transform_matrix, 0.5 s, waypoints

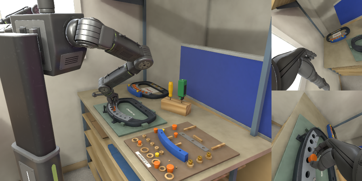R 415 -19 74, 11 -21 -97, 87 50 0, 17, tips 13 22 104, 20 53 105, 5 51 105, -9 36 47, -18 36 42. L 383 401 488, 1 0 -100, -100 0 -1, 81, tips 13 10 103, 18 -89 104, 3 -90 105, -11 -90 102, -24 -88 86. Base. Camera -530 -805 609, 79 52 -33, 54 -84 -2
right matrix: -0.483 0.868 0.113 0.415 0.844 0.496 -0.205 -0.019 -0.235 -0.003 -0.972 0.074; gripper: 0.017; thumb: 0.013 0.022 0.104; index: 0.020 0.053 0.105; middle: 0.005 0.051 0.105; ring: -0.009 0.036 0.047; little: -0.018 0.036 0.042
left matrix: 0.001 -1.000 0.005 0.383 -1.000 -0.001 -0.003 0.401 0.003 -0.005 -1.000 0.488; gripper: 0.081; thumb: 0.013 0.010 0.103; index: 0.018 -0.089 0.104; middle: 0.003 -0.090 0.105; ring: -0.011 -0.090 0.102; little: -0.024 -0.088 0.086
base: 0.000 0.000 0.000

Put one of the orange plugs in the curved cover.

right matrix: -0.482 0.871 0.090 0.416 0.843 0.490 -0.221 -0.020 -0.237 -0.031 -0.971 0.066; gripper: 0.002; thumb: 0.014 0.034 0.102; index: 0.019 0.047 0.103; middle: 0.005 0.046 0.103
left matrix: 0.000 -1.000 0.005 0.383 -1.000 0.000 -0.003 0.402 0.003 -0.005 -1.000 0.488
